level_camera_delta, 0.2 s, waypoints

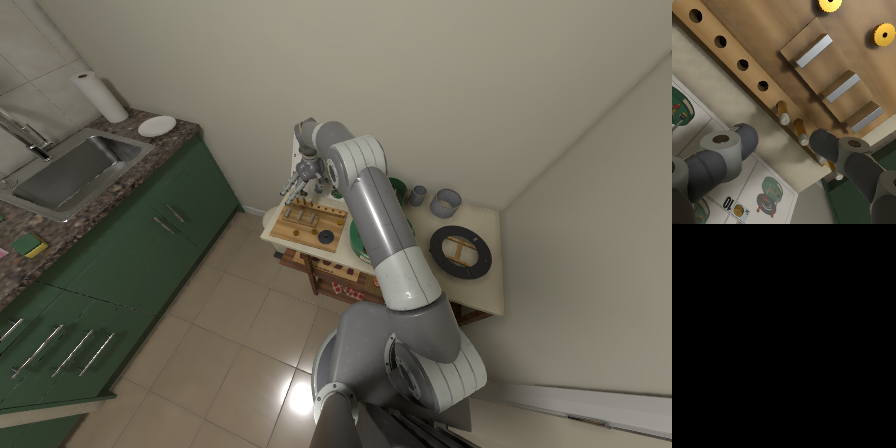R -108 756 663, -5 100 -4, -87 -7 -49, 40, tips 0 -33 176, 30 124 157, 0 31 178, -30 122 159. Base. Camera 1710, 0 84 54, 100 0 0

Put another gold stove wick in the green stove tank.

R492529506501499501500t500501500i500500499m500500500r500503497 B500500500
